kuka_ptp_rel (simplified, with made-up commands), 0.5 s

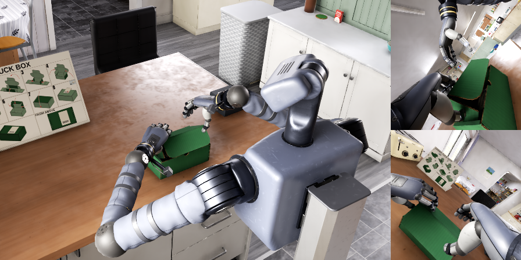R joints 54 27 -51 116 28 -84 47, 563 -41 1138, 23 12 -97, 93 27 25, 72, tips 15 4 124, 21 90 125, 4 90 125, -13 91 122, -27 91 108. L joints 33 43 -46 103 85 -17 -49, 590 76 1070, 58 -45 -68, -27 69 -68, 52, tips 14 -12 124, 20 -81 126, 4 -79 125, -12 -74 121, -28 -76 109. Torso joints 818. Base. Camera -650 804 2129, 67 -47 -57, -54 -84 6

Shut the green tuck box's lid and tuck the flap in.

R: PTP_REL {A1 0.52, A2 -5.98, A3 -2.31, A4 -7.10, A5 -2.80, A6 -5.73, A7 5.17}
R: GRIP(72.2)
L: PTP_REL {A1 -0.01, A2 0.01, A3 0.01, A4 -0.01, A5 0.07, A6 0.00, A7 -0.07}
L: GRIP(49.1)
